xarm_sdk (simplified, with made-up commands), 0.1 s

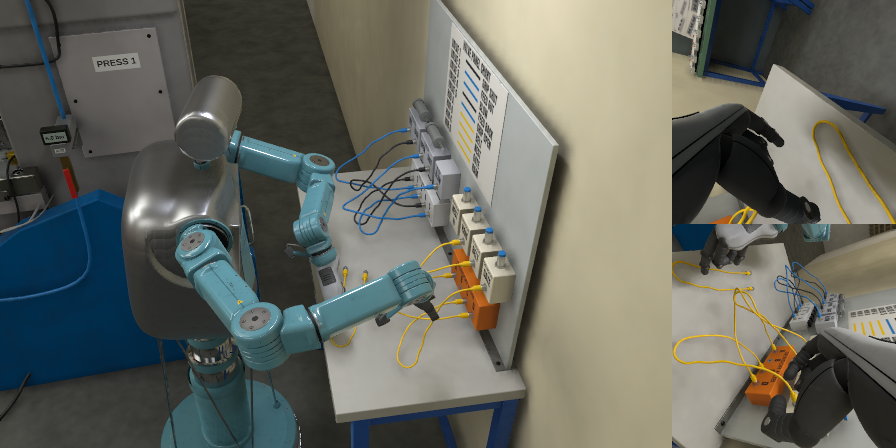R 533 -375 266, 50 0 -87, 0 100 0, 12, tips 17 28 106, 18 66 107, 6 43 74. L 373 -166 95, 42 21 -88, -1 97 22, 52, tips 16 -1 125, 15 -93 125, 6 -43 74. Base. Camera 218 -1319 1245, 10 79 -61, 99 -14 -2
right.set_servo_cartesian([533.0, -375.5, 265.8, 179.9, 29.9, 179.9])
right.set_gripper_position(102)
right.move_thumb(17.2, 28.1, 106.4)
right.move_index(17.7, 65.9, 107.1)
right.move_middle(6.4, 43.5, 74.1)
left.set_servo_cartesian([373.0, -165.7, 94.9, 165.7, 24.4, 174.4])
left.set_gripper_position(460)
left.move_thumb(15.6, -1.0, 124.8)
left.move_index(14.8, -92.7, 124.9)
left.move_middle(6.1, -43.2, 73.9)
base.move(0.0, 0.0, 0.0)

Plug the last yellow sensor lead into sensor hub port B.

right.set_servo_cartesian([533.0, -375.5, 265.9, 179.9, 29.9, 179.9])
right.move_thumb(17.5, 27.7, 106.2)
right.move_index(17.7, 66.0, 107.2)
right.move_middle(5.9, 43.5, 74.2)
left.set_servo_cartesian([373.5, -150.4, 93.9, 167.4, 25.3, 181.3])
left.set_gripper_position(387)
left.move_thumb(15.1, -5.5, 121.8)
left.move_index(15.3, -82.2, 113.4)
left.move_middle(6.1, -43.2, 74.0)
base.move(0.0, -0.1, 0.0)
